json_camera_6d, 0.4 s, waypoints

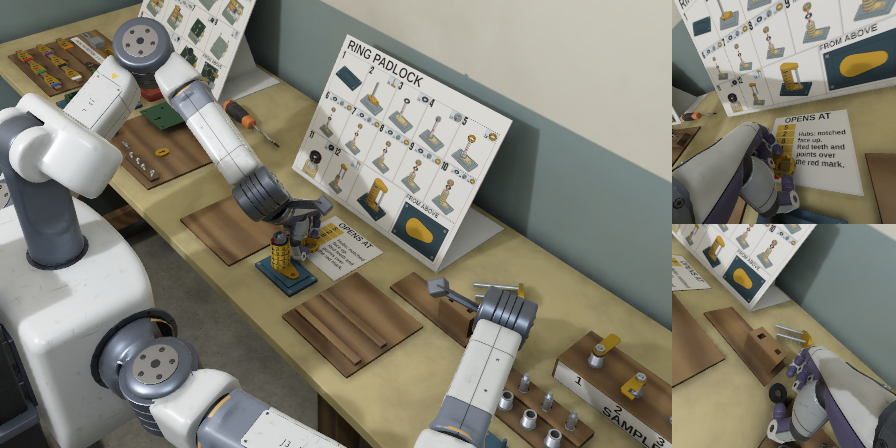R 234 199 1224, -15 71 69, 49 -55 68, 25, tips 16 19 106, 16 74 107, 7 44 75, -10 40 66, -21 39 60. L -49 45 1425, 13 80 59, -33 60 -73, 17, tips 17 -24 107, 17 -69 108, 6 -44 70, -10 -40 62, -21 -39 56. Base. Camera 952, 1 -77 -64
{"right": {"position": [0.234, 0.199, 1.224], "rotation": [-0.861, -0.438, 0.259, 0.485, -0.554, 0.676], "gripper": 0.025, "thumb": [0.016, 0.019, 0.106], "index": [0.016, 0.074, 0.107], "middle": [0.007, 0.044, 0.075], "ring": [-0.010, 0.040, 0.066], "little": [-0.021, 0.039, 0.060]}, "left": {"position": [-0.049, 0.045, 1.425], "rotation": [0.935, 0.096, -0.342, -0.329, 0.598, -0.731], "gripper": 0.017, "thumb": [0.017, -0.024, 0.107], "index": [0.017, -0.069, 0.108], "middle": [0.006, -0.044, 0.070], "ring": [-0.010, -0.040, 0.062], "little": [-0.021, -0.039, 0.056]}, "base": [0.000, 0.000, 0.000]}

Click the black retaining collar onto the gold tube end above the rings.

{"right": {"position": [0.233, 0.199, 1.224], "rotation": [-0.861, -0.438, 0.259, 0.485, -0.555, 0.676], "gripper": 0.025, "thumb": [0.016, 0.019, 0.106], "index": [0.016, 0.074, 0.107], "middle": [0.007, 0.044, 0.074], "ring": [-0.010, 0.040, 0.066], "little": [-0.021, 0.039, 0.060]}, "left": {"position": [-0.051, -0.002, 1.380], "rotation": [0.935, 0.095, -0.342, -0.328, 0.598, -0.731], "gripper": 0.013, "thumb": [0.017, -0.026, 0.106], "index": [0.017, -0.066, 0.107], "middle": [0.006, -0.044, 0.067], "ring": [-0.010, -0.041, 0.059], "little": [-0.021, -0.040, 0.055]}, "base": [0.000, 0.000, 0.000]}
